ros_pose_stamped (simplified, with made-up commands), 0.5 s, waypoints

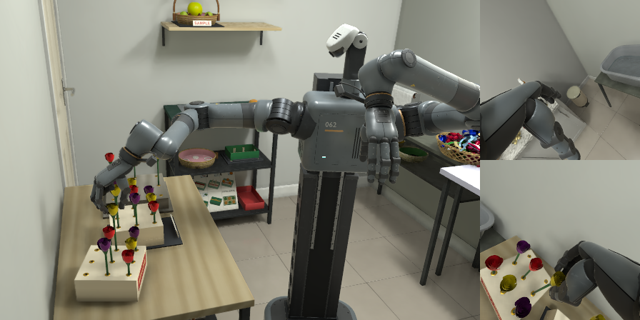R 381 -706 219, 0 0 -100, 42 -91 1, 29, tips 16 22 124, 25 67 125, 6 67 125, -14 43 57. L 526 -53 430, 0 0 -100, -100 0 0, 96, tips 17 13 122, 29 -106 123, 6 -107 125, -18 -107 121. Base. Camera 1461 -362 828, -92 1 -39, -1 100 4
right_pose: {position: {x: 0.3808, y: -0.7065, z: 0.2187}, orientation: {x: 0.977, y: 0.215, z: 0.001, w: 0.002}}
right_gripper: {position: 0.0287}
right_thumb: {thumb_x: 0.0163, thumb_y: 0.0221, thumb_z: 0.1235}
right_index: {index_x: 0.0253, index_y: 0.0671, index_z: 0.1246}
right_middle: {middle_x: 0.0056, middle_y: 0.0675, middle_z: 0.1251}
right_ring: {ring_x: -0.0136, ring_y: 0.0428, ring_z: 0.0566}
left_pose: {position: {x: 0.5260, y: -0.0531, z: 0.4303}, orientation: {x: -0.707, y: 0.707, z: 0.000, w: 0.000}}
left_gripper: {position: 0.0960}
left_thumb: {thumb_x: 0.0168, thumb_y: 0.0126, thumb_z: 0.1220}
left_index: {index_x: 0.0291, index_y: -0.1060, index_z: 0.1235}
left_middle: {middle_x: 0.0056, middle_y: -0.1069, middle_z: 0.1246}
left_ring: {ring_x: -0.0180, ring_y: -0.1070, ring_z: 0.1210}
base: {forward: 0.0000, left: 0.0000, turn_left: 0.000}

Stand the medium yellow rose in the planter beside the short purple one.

right_pose: {position: {x: 0.3806, y: -0.7060, z: 0.2054}, orientation: {x: 0.977, y: 0.215, z: 0.001, w: 0.002}}
right_gripper: {position: 0.0135}
right_thumb: {thumb_x: 0.0183, thumb_y: 0.0311, thumb_z: 0.1225}
right_index: {index_x: 0.0254, index_y: 0.0633, index_z: 0.1237}
right_middle: {middle_x: 0.0056, middle_y: 0.0625, middle_z: 0.1238}
right_ring: {ring_x: -0.0135, ring_y: 0.0429, ring_z: 0.0565}
left_pose: {position: {x: 0.5260, y: -0.0530, z: 0.4304}, orientation: {x: -0.707, y: 0.707, z: 0.000, w: 0.000}}
